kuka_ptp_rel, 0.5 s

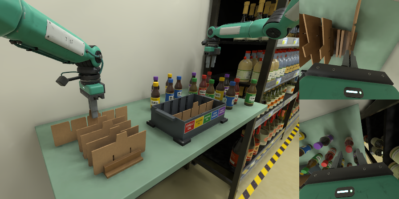R joints 50 38 -31 46 48 -88 -8, 696 -558 193, 0 0 -100, 0 -100 0, 44. L joints 56 42 -87 86 -115 68 -38, 574 263 89, 0 -1 -100, 100 8 0, 2. Torso joints 857. Base. Camera 7 407 353, 77 -53 -35, -56 -83 2

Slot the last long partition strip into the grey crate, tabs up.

L: PTP_REL {A1 4.85, A2 2.63, A3 2.05, A4 9.07, A5 2.37, A6 7.64, A7 4.15}
L: GRIP(0.2)
